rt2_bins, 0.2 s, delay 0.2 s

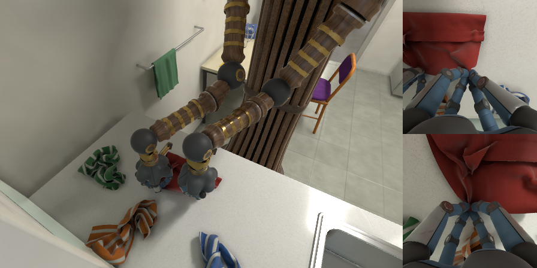R 725 -137 930, 0 0 -100, 60 80 0, 7, tips 0 -16 180, 16 1 179, 0 11 180, -12 -1 180. L 673 35 984, 0 0 -100, -80 60 0, 0, tips 0 8 183, 15 -2 179, 3 -10 181, -8 -3 183. Camera 936 250 1701, -53 -40 -75, -61 79 0

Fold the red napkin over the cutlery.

0 128 128 128 128 128 128 255 128 129 128 126 128 128 128 127 128 130 128 127 128 128 128 128 128 128 255 128 128 128 128 128 128 128 128 128 128 128 128
